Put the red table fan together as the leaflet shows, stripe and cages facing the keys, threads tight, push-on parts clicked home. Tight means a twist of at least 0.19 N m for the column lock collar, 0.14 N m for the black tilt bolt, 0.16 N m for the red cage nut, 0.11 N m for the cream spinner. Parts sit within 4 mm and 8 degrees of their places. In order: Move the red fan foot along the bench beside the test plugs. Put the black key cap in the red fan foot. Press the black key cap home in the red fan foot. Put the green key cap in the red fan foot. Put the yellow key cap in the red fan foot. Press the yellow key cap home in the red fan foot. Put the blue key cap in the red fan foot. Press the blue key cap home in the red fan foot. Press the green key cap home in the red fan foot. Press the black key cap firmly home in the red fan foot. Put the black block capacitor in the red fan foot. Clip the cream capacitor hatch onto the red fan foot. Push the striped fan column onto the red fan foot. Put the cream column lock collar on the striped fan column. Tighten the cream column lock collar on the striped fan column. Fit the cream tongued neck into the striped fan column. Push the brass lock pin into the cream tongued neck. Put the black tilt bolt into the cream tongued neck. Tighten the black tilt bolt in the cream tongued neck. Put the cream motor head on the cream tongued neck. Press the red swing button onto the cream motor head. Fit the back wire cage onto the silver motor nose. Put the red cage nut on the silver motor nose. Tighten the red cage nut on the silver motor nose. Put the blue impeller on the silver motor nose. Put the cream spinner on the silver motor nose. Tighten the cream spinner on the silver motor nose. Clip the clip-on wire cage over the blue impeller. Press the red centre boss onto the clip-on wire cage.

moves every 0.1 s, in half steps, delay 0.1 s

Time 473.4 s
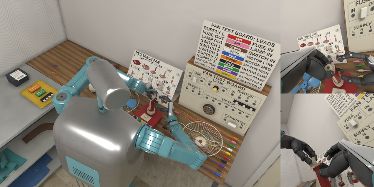C545 R536776504422500562553447566043t515514625i521572626m504572625e575764396 L525768507534594495486500401019t516471625i521437625m505436626e438713512

R498504496t500505500
R501500499500500500500t499505500
Ri500497500m500497500
R500500500t500505500i500494500m500495500
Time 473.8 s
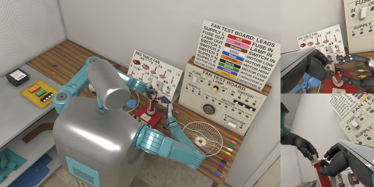C545 R536778503421500562551444565033t515521624i521569626m504570625e575765396 L525768507534594495486500401019t516471625i521437625m505436626e438713512

Rt500505500m500495500
Rt500505500i500494500m500495500
Rt500505500i500494500m500495500
Rt500504500i500494500m500495500
